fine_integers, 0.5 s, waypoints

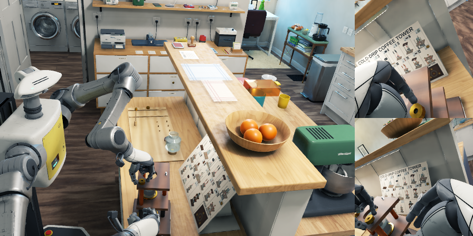R 525 -360 1090, -29 82 -50, 94 33 0, 19, tips 16 33 134, 25 69 135, 6 68 135, -11 69 131. L 511 -180 1076, 0 0 -100, -91 -42 0, 17, tips 15 -27 134, 17 -74 135, 7 -47 80, -11 -44 71. Base. Camera 590 -1080 1888, 3 86 -50, 100 1 8
52453,-35966,109035,-12644,-17740,-7301,1917,1568,3305,13409,2480,6861,13548,649,6823,13493,-1129,6934,13137,51110,-17964,107589,26463,-16876,-51,1697,1474,-2744,13431,1664,-7417,13539,718,-4707,8008,-1064,-4363,7091,0,0,0

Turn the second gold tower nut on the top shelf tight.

52432,-36075,109007,-12642,-17737,-7312,1927,1605,3277,13416,2455,6848,13575,648,6841,13501,-1132,6945,13140,51124,-17938,107599,26175,-17448,7,748,1535,-3423,13393,1651,-6557,13507,713,-4699,8011,-1062,-4363,7101,-24,-45,-9
